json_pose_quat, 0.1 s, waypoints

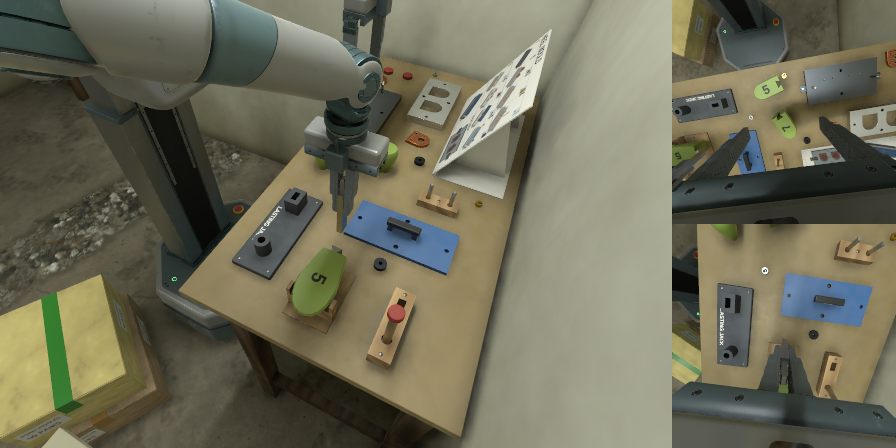R 573 -132 969, 1 0 -100, 100 2 1, 12. L 464 176 1068, 0 0 -100, 1 100 0, 128. Base. Camera 756 -548 1477, -27 57 -78, 89 46 3
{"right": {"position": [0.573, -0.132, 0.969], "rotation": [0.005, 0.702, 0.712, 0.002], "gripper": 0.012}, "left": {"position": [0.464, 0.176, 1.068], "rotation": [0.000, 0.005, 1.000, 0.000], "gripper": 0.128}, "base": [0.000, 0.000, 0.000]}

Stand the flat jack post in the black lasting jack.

{"right": {"position": [0.463, -0.086, 0.968], "rotation": [0.000, 0.703, 0.711, -0.001], "gripper": 0.000}, "left": {"position": [0.464, 0.176, 1.069], "rotation": [0.000, 0.000, 1.000, 0.001]}, "base": [0.000, 0.000, -0.001]}
